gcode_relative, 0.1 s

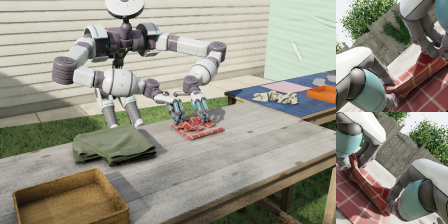R 836 -53 845, 53 -4 -85, 84 17 52, 0, tips 23 59 152, 30 75 154, 6 58 152. L 871 81 839, 53 -4 -85, -81 28 -52, 0, tips 23 -50 151, 29 -70 154, 6 -70 153. Base. Camera 2004 -803 1383, -81 48 -33, 52 86 -2

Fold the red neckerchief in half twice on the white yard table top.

T1 G91 G1 X-2.3 Y-0.3 Z-0.8
T2 G91 G1 X-4.0 Y0.2 Z-1.7
